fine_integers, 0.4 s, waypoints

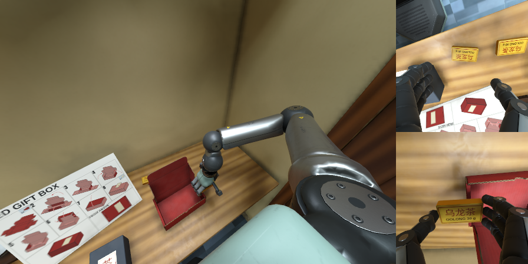R 396 -249 909, 15 0 -99, -4 100 0, 75, tips 0 -50 145, 23 42 147, 0 43 147, -23 42 147. L 306 380 918, 12 -6 -99, 38 92 -1, 102, tips 0 61 145, 23 -59 147, 0 -59 147, -23 -59 147. Base. Camera 125 -44 1550, 64 -39 -66, -52 -86 0
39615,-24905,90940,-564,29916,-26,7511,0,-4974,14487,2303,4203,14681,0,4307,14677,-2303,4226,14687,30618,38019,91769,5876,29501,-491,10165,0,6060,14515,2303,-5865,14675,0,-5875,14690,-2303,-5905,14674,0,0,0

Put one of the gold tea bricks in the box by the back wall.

41909,-12366,89009,-561,30001,36,6012,0,-3524,14422,2303,3388,14638,0,3515,14566,-2303,3270,14641,30613,38108,91727,5878,29499,-508,10228,0,6097,14506,2303,-5902,14669,0,-5912,14684,-2303,-5941,14668,-12,0,-2
